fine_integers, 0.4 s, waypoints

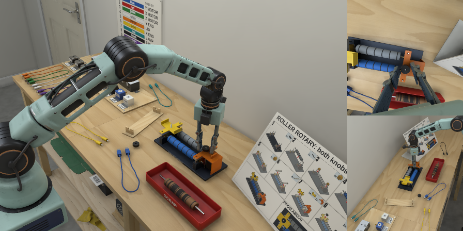R 654 -74 97, 0 0 -100, 46 -89 0, 37. Base. Camera -72 -739 888, 54 63 -56, 77 -64 2
65391,-7396,9728,30504,7419,5,3710,0,0,0

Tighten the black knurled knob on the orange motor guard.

65367,-7412,9689,24709,19351,14,3709,16,-17,4
